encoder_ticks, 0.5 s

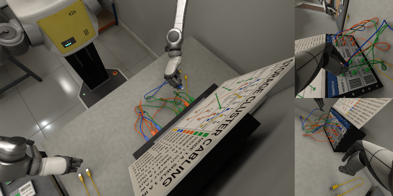R joints 70 89 -82 111 121 -23 -30, 621 -347 192, 13 21 -97, 66 71 25, 8, tips 16 34 134, 17 68 135, 7 47 80, -11 43 71. L joints 87 82 -113 116 -14 -9 51, 654 254 228, 71 10 -69, -17 99 -2, 1, tips 16 -38 135, 17 -63 136, 7 -49 67, -11 -47 60. Torso joints 695. Base. Camera 829 -98 941, -29 24 -93, 65 76 -1
2842,3059,1119,3313,3426,1785,1705,8,16,34,134,17,68,135,7,47,80,-11,43,71,3039,2978,767,3365,1883,1943,2630,1,16,-38,135,17,-63,136,7,-49,67,-11,-47,60,695,0,0,2048

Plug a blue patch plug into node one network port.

2841,3060,1119,3314,3427,1786,1704,8,16,34,134,17,69,136,7,48,80,-11,44,70,3026,2839,829,3229,1916,2041,2594,0,20,-63,125,22,-38,125,7,-49,67,-11,-47,60,695,0,0,2048
